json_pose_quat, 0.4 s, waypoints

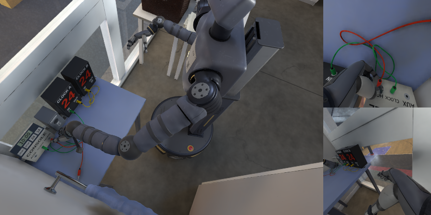R 417 -269 90, 5 81 -58, 100 -7 0, 96, tips 15 -12 123, 21 106 124, 4 106 125, -13 107 122, -28 104 102. L 724 376 43, 85 37 -36, 16 48 86, 9, tips 15 -30 125, 15 -64 126, 7 -45 73, -10 -40 64, -21 -39 59. Base. Camera 232 559 1052, -2 -42 -91, -99 -14 9
{"right": {"position": [0.417, -0.269, 0.090], "rotation": [0.313, -0.649, -0.607, -0.335], "gripper": 0.096, "thumb": [0.015, -0.012, 0.123], "index": [0.021, 0.106, 0.124], "middle": [0.004, 0.106, 0.125], "ring": [-0.013, 0.107, 0.122], "little": [-0.028, 0.104, 0.102]}, "left": {"position": [0.724, 0.376, 0.043], "rotation": [0.393, 0.313, 0.764, 0.405], "gripper": 0.009, "thumb": [0.015, -0.030, 0.125], "index": [0.015, -0.064, 0.126], "middle": [0.007, -0.045, 0.073], "ring": [-0.010, -0.040, 0.064], "little": [-0.021, -0.039, 0.059]}, "base": [0.000, 0.000, 0.000]}

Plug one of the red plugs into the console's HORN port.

{"right": {"position": [0.417, -0.269, 0.091]}, "left": {"position": [0.709, 0.381, 0.041], "thumb": [0.015, -0.029, 0.125], "middle": [0.006, -0.044, 0.073], "ring": [-0.010, -0.040, 0.065], "little": [-0.021, -0.039, 0.060]}}
